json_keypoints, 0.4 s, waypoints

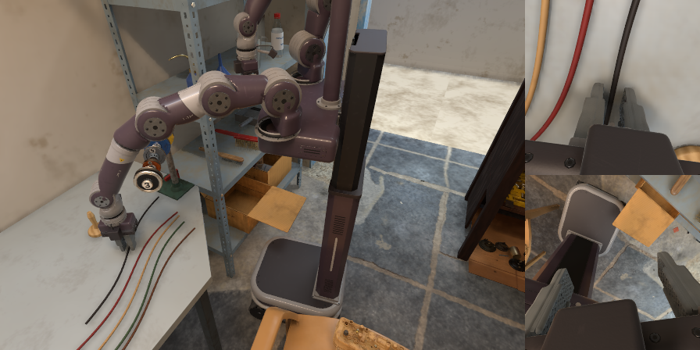R 237 -59 1139, 0 0 -100, 57 -82 0, 94. L 483 460 816, 0 0 -100, 92 39 0, 20. Base. Camera -148 929 1599, 26 -74 -62, -95 -31 -3
{"right": {"points": [237.3, -58.9, 1258.9, 205.0, -11.6, 1139.0, 269.8, -105.4, 1138.8]}, "left": {"points": [483.5, 460.5, 935.8, 501.9, 468.2, 815.7, 464.6, 452.6, 815.8]}, "base": [0.0, 0.0, 0.000]}

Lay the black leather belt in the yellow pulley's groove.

{"right": {"points": [237.0, -59.0, 1258.9, 204.9, -11.7, 1139.0, 269.6, -105.5, 1138.9]}, "left": {"points": [482.9, 459.9, 930.8, 501.6, 467.8, 810.8, 464.3, 452.1, 810.8]}, "base": [0.1, 0.0, 0.000]}
